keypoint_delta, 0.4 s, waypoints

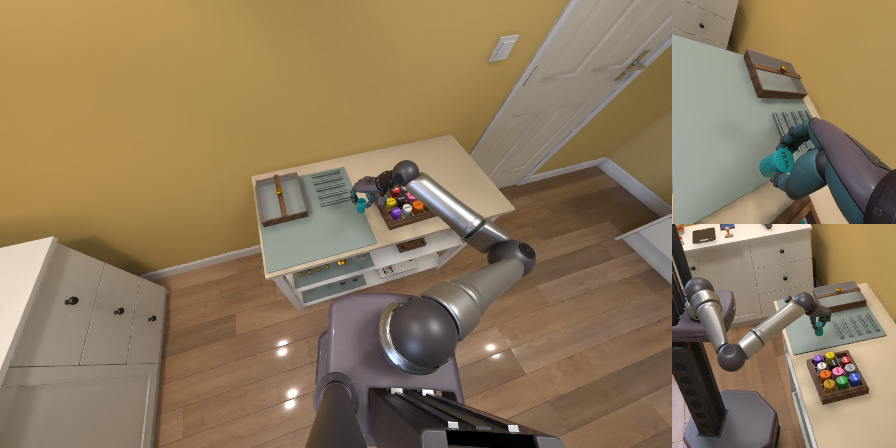R 98 694 511, 0 100 0, -86 0 51, 27, tips 15 25 124, 24 67 126, 5 66 125, -10 41 58, -21 40 52. Base. Camera 812, 0 86 52, 100 0 0

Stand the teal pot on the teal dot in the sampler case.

R580485568487501508511501492t505541482i497478492m500479491r500501498l500502498 B500500500
